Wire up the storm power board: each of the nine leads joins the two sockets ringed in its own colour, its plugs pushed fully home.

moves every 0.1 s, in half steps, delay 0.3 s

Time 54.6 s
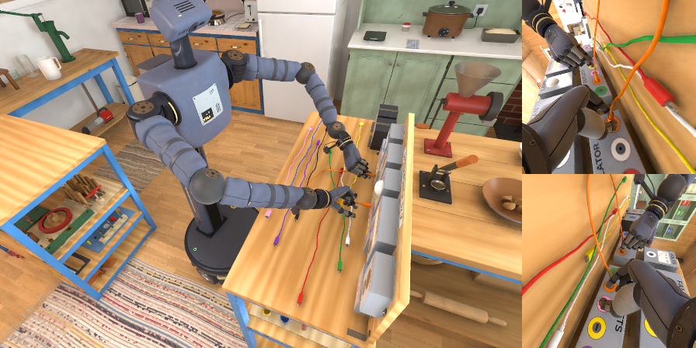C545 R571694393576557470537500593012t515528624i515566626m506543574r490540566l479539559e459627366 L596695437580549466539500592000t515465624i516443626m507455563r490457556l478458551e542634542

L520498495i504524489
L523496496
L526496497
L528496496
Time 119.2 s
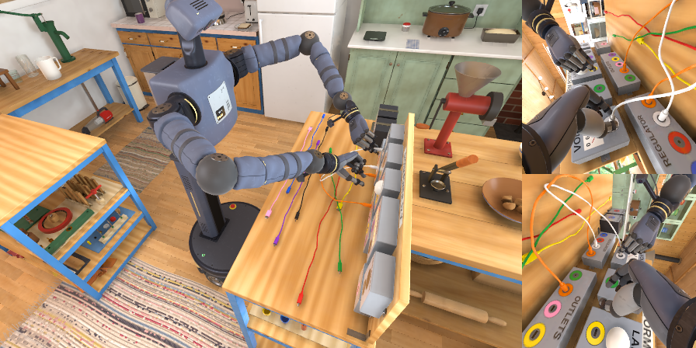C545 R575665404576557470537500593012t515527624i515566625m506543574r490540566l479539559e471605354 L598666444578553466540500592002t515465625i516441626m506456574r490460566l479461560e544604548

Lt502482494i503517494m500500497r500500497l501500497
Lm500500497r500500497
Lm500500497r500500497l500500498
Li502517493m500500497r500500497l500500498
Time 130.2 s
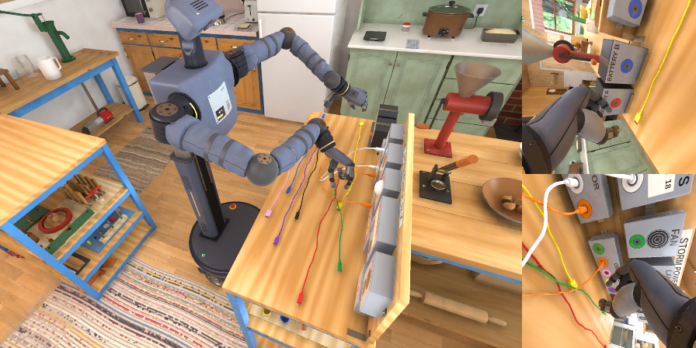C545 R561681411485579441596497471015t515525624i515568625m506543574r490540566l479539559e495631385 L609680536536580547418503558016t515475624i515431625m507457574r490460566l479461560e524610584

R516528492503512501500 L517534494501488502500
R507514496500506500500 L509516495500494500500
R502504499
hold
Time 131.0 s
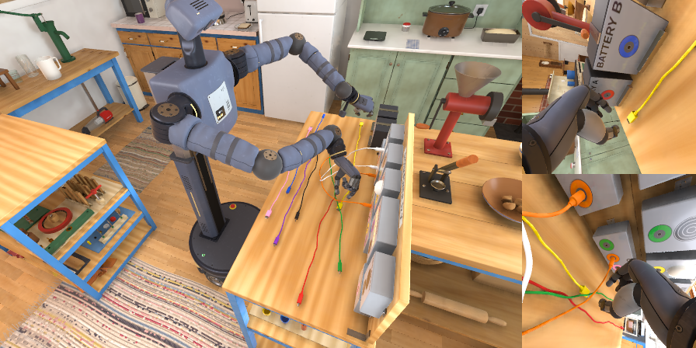C545 R566691410471582450586500449015t515525624i515568625m506543574r490540566l479539559e497637395 L617691539522582553407500538016t515475624i515431625m507457574r490460566l479461560e533612572

R501544502470498517500e503532575 L501544496531500487500
R498542501475500513500e498538575 L498542494528500488500e519542462
R496540501481500511500e491534567 L496538495522500490500
R496532501487498506500i500499500e493526547 L497532499
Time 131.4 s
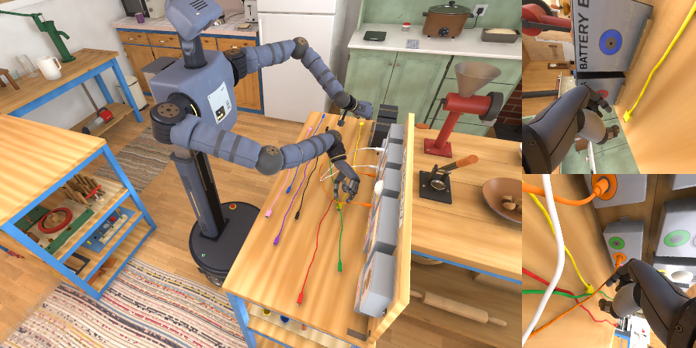C545 R565697410464571439586500450015t515525624i515569625m506543574r490540566l479539559e499640405 L617697539526571566407500537016t515475624i515431625m507457574r490460566l479461560e537616566

R498524501 L500522500506500498500
R497518499i501495500 L500512500
Ri501493499
Ri502491499
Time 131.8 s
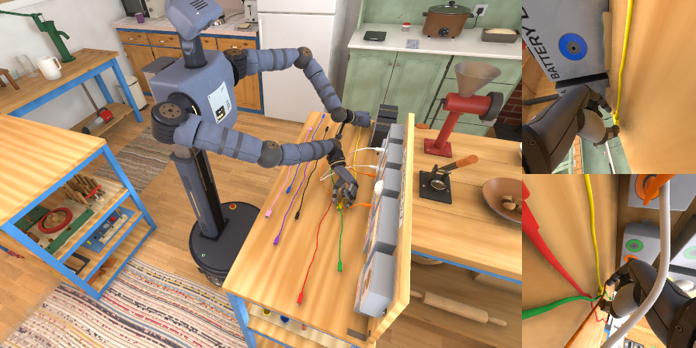C545 R565704410459557429587499450017t515525624i514572626m506543574r490540566l479539559e498646419 L617705539530558576407500537016t515475624i515431625m507457574r490460566l479461560e540624559

Ri502489499 Lt502499500
R496508499503502503500i502489498 Lt502497500i501502500
Ri502489498 Lt501494500i500505500
Ri502488498
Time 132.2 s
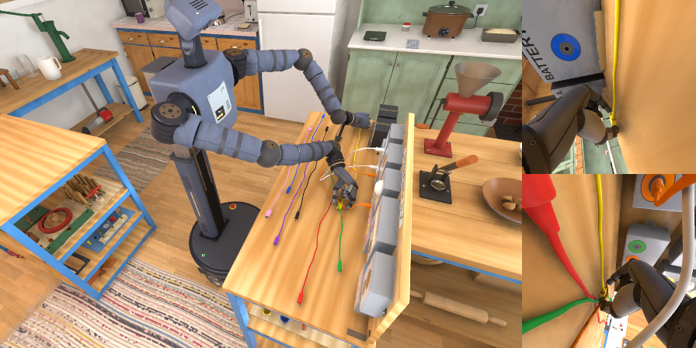C545 R565705410460557428587498451018t515525624i514574626m506543574r490540566l479539559e498647420 L617706539530557577407500537016t514475624i515431625m507457574r490460566l479461560e540625558

Lt501495500i501506500
R496506501i503488498 Lt501495500i501506500
L498502501t501495500i501507500
Ri503488497 Lt501495500i501508500
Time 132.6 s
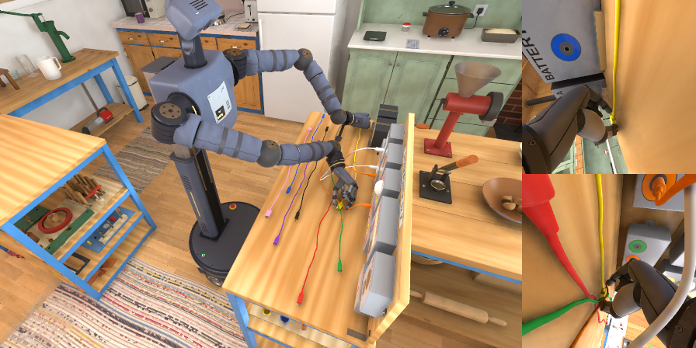C545 R565705409460557428587499450017t515525624i514572626m506543574r490540566l479539559e498647420 L617706539530557576407500537011t514471625i515433626m507457574r490460566l479461560e540625558

Ri502487497 Lt500495500i501509499
Ri502488497 Lt501495498i502509497l500500499
Lt502489496i503514495m500500497r500500497l500500498
Ri503489498 Lt502482493i503520492l500500497
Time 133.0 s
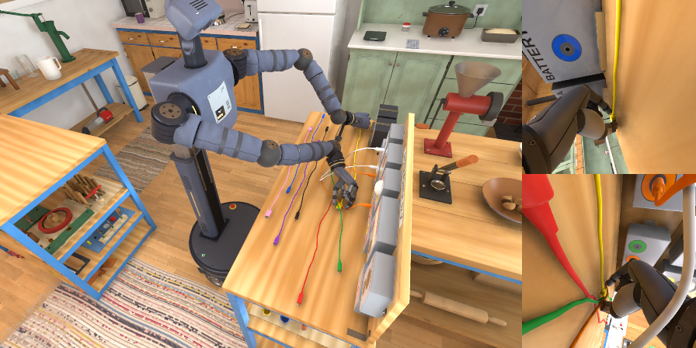C545 R565705409460557428587499450016t515525624i515570626m506543574r490540566l479539559e498647420 L617706539531557576407500537005t514467625i515437627m507457574r490460566l479461560e540625558

Li503520493m500500497r500500497
Lm500500497r500500497l501499497
Lm500500497r500500497
Rt500501500 Lm500500497r500500497l501499498
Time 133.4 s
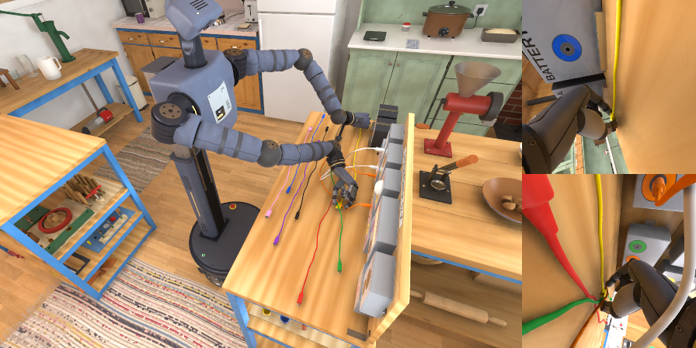C545 R565705409460557428587499450016t515525624i515568625m506543574r490540566l479539559e498647420 L617706539531557576407501537003t515465624i515439626m507456572r490460564l479461558e540625558

Lm500500497r500500497l500500498
hold
Lm500500497r500499497l500500498
hold
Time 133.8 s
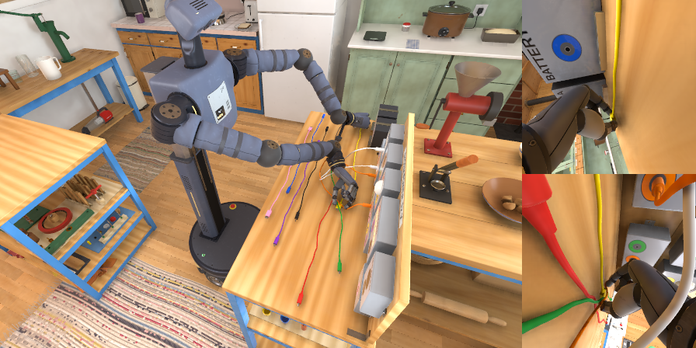C545 R565705409460557428587499450015t515525625i515568625m506543574r490540566l479539559e498647420 L617706539531557576407501537003t515465624i515439626m507456568r490460560l479459555e540625558

Lm500500497l500499498
hold
Rt500501499i501490498 Lm500499498r499499499
R496494501
R496472501504500501500
R497456499511500496500
R499452496520500491500t500500501i501498500
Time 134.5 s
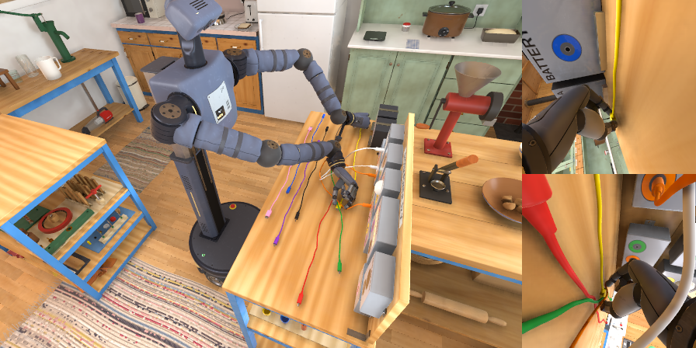C545 R565705409460557428587499450015t515525624i515568625m506543574r490540566l479539559e498647420 L617706539531557576407501537003t515465624i515439626m507456563r490459557l478459551e540625558

R498456494525502487500i499507502
R498466494526502485500i499509502
R499472496526500485500
R499476496525500487500
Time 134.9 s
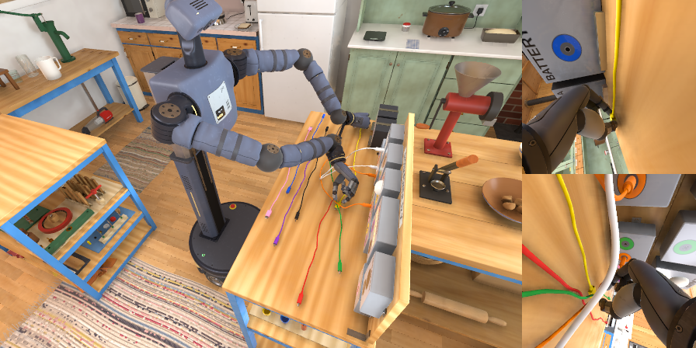C545 R565698410462564433587500451010t515526624i517559624m506543574r490540566l479539559e498644410 L617706539531557576407501537003t515465624i515439626m507455562r490458556l478459551e540625558

R499482498519500489500
R499492498i499501500
hold
hold
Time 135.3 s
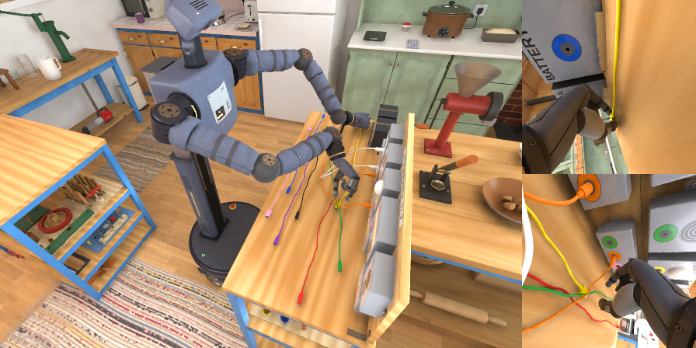C545 R565692409470579447587500450014t515526625i516567626m506543574r490540566l479539559e496642396 L617706539531557576407500537003t515465624i515439626m507455562r490458556l478459551e540625558

R501504502499502503500t500502500i500499500
R498518501488502508500
R496532501479504513500t500501500
R496540501474506515500i500499500
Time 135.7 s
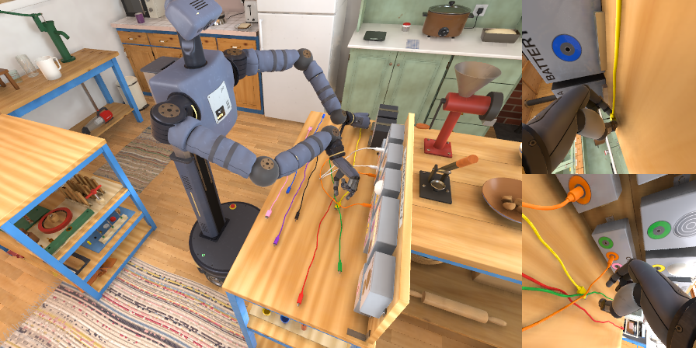C545 R564691409472582450587500450015t515526625i515568626m506543574r490540566l479539559e495642394 L617706539531557576407500537003t515465624i515439626m507455562r490458556l478459551e540625558

R498540501474506515500
R498540501474504515500
R496540501477504514500
R498536501484502510500
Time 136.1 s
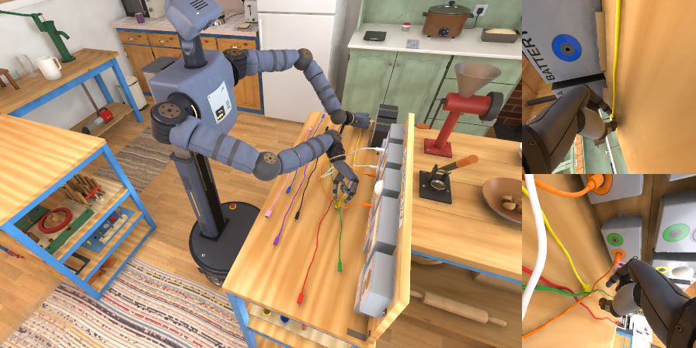C545 R564696409463572442585501447012t515527625i515567626m506543574r490540566l479539559e497644403 L617706539531557576407500537003t515465624i515439626m507455562r490458556l478459551e540625558

R501530502
R503520508
R504512511
R503508509i501494499
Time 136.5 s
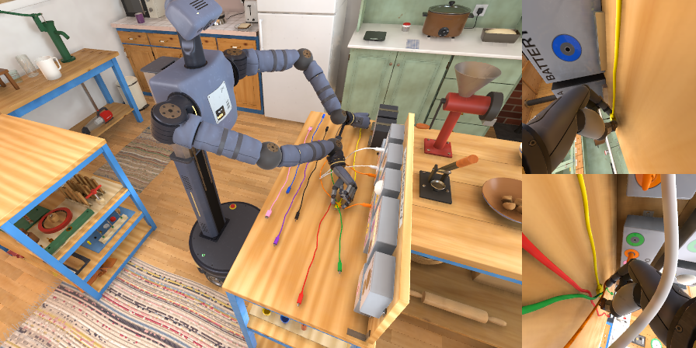C545 R563704409455558432583500445013t515527625i515568626m506543574r490540566l479539559e498647418 L617706539531557576407500537003t515465624i515439626m507455562r490458556l478459551e540625558

hold
Ri502493498
Rt501500499i502492498
R499504503t501498499i502493498
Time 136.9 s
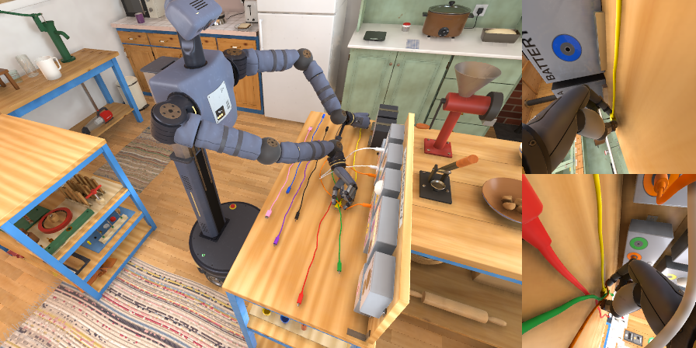C545 R564705410455557431583499445014t515527625i514571626m506543574r490540566l479539559e498647424 L617706539531557576407501537003t515465624i515439626m507455562r490458556l478459551e540625558

R499484503
R498464501506500498500t500498500
R497454497514500493500i500497499e510476425
R498452494521502488500t500506499i500497499m500500499r500501499l500500499
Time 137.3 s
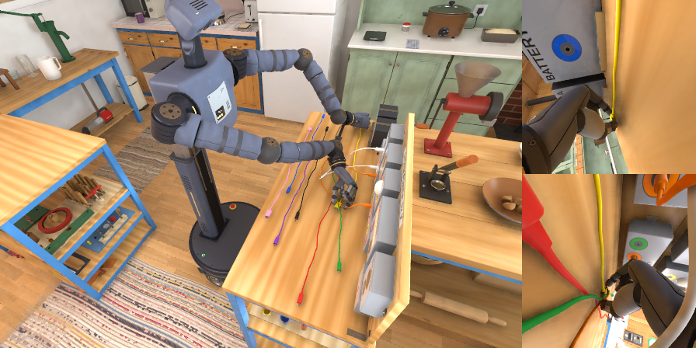C545 R564705410455557431584499445014t515527624i515569625m506543574r490540566l479539559e498647424 L617706539531557576407500537003t515465624i515439626m507455562r490458556l478459551e540625558

R498460494525502485500t501512497i501493498m500500497r500500497l501500497
R499468496526500483500t500501500i500502501m500501500r499500500l501500500
R497472497526500483500t500495501i499507502m500500502r500500501
R497476497523500486500m500500502r500500502l500500502
